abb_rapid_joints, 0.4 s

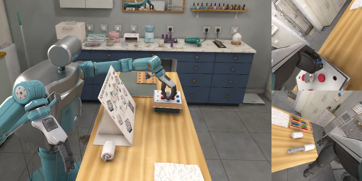R joints 145 84 -82 95 -106 105 -148, 465 -553 1073, 0 0 -100, 87 -50 0, 96, tips 15 -12 123, 21 106 124, 4 106 125. L joints 106 36 -69 80 65 -79 33, 701 213 931, 0 0 -100, -99 13 0, 9, tips 17 -35 124, 25 -57 125, 6 -59 125. Torso joints 135. Base. Camera 836 -1047 1588, -23 87 -44, 97 26 1
T_ROB_R: MoveAbsJ [144.7,84.3,-81.7,95.2,-106.3,105.0,-148.3], vmax, fine, tool0;
T_ROB_R: g_MoveTo 96.0;
T_ROB_R: Set_thumb [15.0,-12.0,123.1];
T_ROB_R: Set_index [21.2,105.6,124.3];
T_ROB_R: Set_middle [4.0,106.3,125.3];
T_ROB_L: MoveAbsJ [106.1,36.3,-68.7,79.8,64.6,-78.9,33.2], vmax, fine, tool0;
T_ROB_L: g_MoveTo 8.5;
T_ROB_L: Set_thumb [16.7,-34.8,123.8];
T_ROB_L: Set_index [24.6,-57.3,125.2];
T_ROB_L: Set_middle [6.4,-59.3,124.7];
Set_torso [135.3];
Set_base [0.0,0.0,0.0];

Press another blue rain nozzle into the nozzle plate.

T_ROB_R: MoveAbsJ [144.6,84.3,-81.8,95.4,-106.3,104.8,-148.2], vmax, fine, tool0;
T_ROB_L: MoveAbsJ [105.8,35.2,-69.6,80.2,63.9,-78.6,34.9], vmax, fine, tool0;
T_ROB_L: g_MoveTo 0.0;
T_ROB_L: Set_thumb [17.7,-48.7,119.9];
T_ROB_L: Set_index [22.6,-50.3,123.2];
T_ROB_L: Set_middle [6.2,-52.0,121.3];
